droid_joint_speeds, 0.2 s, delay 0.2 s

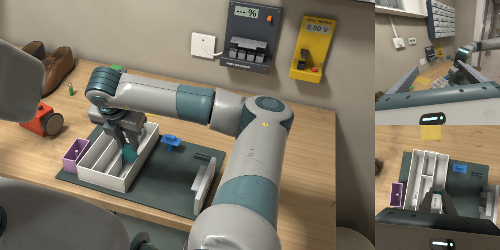R joints 81 9 -86 105 -119 97 97, 593 55 102, 35 -3 -94, -8 -100 0, 27. L joints 13 40 32 135 -82 71 -11, 498 302 363, 64 -76 -7, -76 -64 3, 128. Torso joints 773. Base. Camera -114 -241 806, 75 15 -64, 23 -97 5

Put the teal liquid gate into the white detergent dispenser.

[-0.03, 0.00, -0.03, -0.01, -0.04, -0.03, 0.00, 1.00, 0.00, 0.00, 0.00, 0.00, 0.00, 0.00, 0.00, 0.00, 0.000, 0.000, 0.000, 0.00]
